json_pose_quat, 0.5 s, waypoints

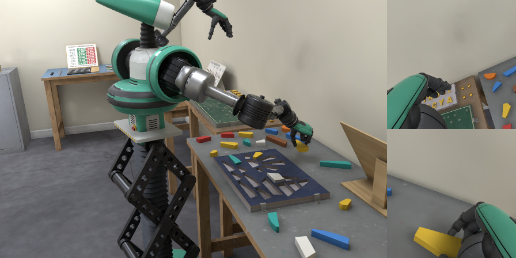R 577 -238 917, 15 24 -96, 91 -41 4, 18, tips 15 24 124, 15 69 125, 6 44 67, -9 42 60, -21 41 54. L 456 195 1358, 0 0 -100, -100 0 0, 96, tips 15 12 123, 21 -106 124, 4 -106 125, -13 -107 122, -28 -104 102. Base. Camera -534 -1378 1522, 44 84 -32, 88 -48 -5
{"right": {"position": [0.577, -0.238, 0.917], "rotation": [0.060, -0.831, -0.539, -0.127], "gripper": 0.018, "thumb": [0.015, 0.024, 0.124], "index": [0.015, 0.069, 0.125], "middle": [0.006, 0.044, 0.067], "ring": [-0.009, 0.042, 0.060], "little": [-0.021, 0.041, 0.054]}, "left": {"position": [0.456, 0.195, 1.358], "rotation": [0.002, 0.708, -0.707, 0.000], "gripper": 0.096, "thumb": [0.015, 0.012, 0.123], "index": [0.021, -0.106, 0.124], "middle": [0.004, -0.106, 0.125], "ring": [-0.013, -0.107, 0.122], "little": [-0.028, -0.104, 0.102]}, "base": [0.000, 0.000, 0.000]}

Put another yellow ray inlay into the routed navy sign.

{"right": {"position": [0.512, -0.242, 0.917], "rotation": [0.104, -0.611, -0.778, -0.097], "gripper": 0.003, "thumb": [0.015, 0.029, 0.123], "index": [0.016, 0.063, 0.124], "ring": [-0.010, 0.042, 0.060], "little": [-0.021, 0.040, 0.054]}}
